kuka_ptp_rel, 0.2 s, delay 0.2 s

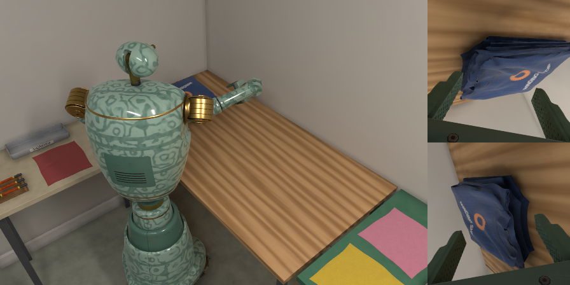R joints 57 -11 60 88 130 143 -55, 588 -331 162, 58 55 -60, -42 -44 -80, 86. L joints 31 -7 -58 111 23 -128 52, 445 -53 154, 72 -2 -69, 49 73 49, 86. Torso joints 339. Base. Camera -1123 -450 1245, 76 10 -64, 12 -99 -2

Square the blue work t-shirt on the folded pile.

R: PTP_REL {A1 -0.50, A2 0.96, A3 -2.20, A4 1.37, A5 -1.36, A6 2.69, A7 -0.29}
R: GRIP(101.5)
L: PTP_REL {A1 1.59, A2 -0.29, A3 3.00, A4 1.38, A5 7.40, A6 -5.80, A7 2.26}
L: GRIP(101.6)
